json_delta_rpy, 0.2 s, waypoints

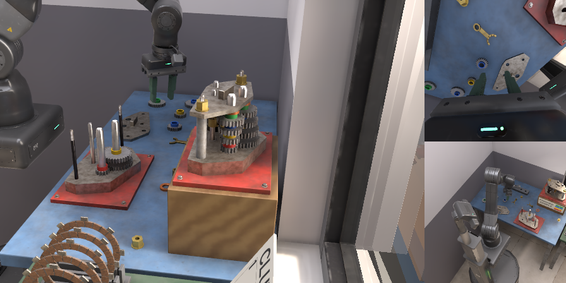R 477 83 116, -10 11 -99, -79 -61 1, 42. Base. Camera 748 -1104 566, -10 90 -44, 99 12 3

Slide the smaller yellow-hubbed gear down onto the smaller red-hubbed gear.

{"arm": {"position": {"x": 24.4, "y": 129.0, "z": -70.0}, "rotation": {"roll": 8.4, "pitch": 6.4, "yaw": 10.1}}, "base": {"forward": 0.1, "left": 0.2, "turn_left": 0.0}}
